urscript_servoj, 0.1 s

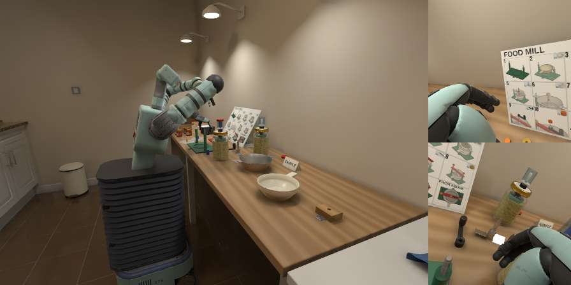R joints 140 33 -89 128 -130 110 -54, 388 35 960, 15 25 -96, 85 -53 0, 36, tips 13 15 104, 18 64 105, 4 64 105. L joints 144 94 -100 114 -130 103 -110, 538 314 1101, 26 -22 -94, -66 -75 0, 81, tips 13 10 103, 18 -89 104, 3 -90 105. Torso joints 139. Base. Camera -7 -1178 1210, 34 91 -25, 93 -35 -2
servoj([2.4385, 0.5794, -1.5506, 2.2272, -2.2738, 1.9149, -0.9506]) # right
rq_move(141) # right
set_thumb([0.013, 0.015, 0.104]) # right
set_index([0.018, 0.064, 0.105]) # right
set_middle([0.004, 0.064, 0.105]) # right
servoj([2.5046, 1.6337, -1.7451, 1.9984, -2.2706, 1.8059, -1.9122]) # left
rq_move(0) # left
set_thumb([0.013, 0.010, 0.103]) # left
set_index([0.018, -0.089, 0.104]) # left
set_middle([0.003, -0.090, 0.105]) # left
set_torso([0.139])
set_base([0.000, 0.000, 0.0000])

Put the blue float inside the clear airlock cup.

servoj([2.3636, 0.5194, -1.6276, 2.2781, -2.3653, 1.8827, -0.8541]) # right
rq_move(139) # right
set_middle([0.003, -0.089, 0.105]) # left
set_base([0.000, 0.000, 0.0001])
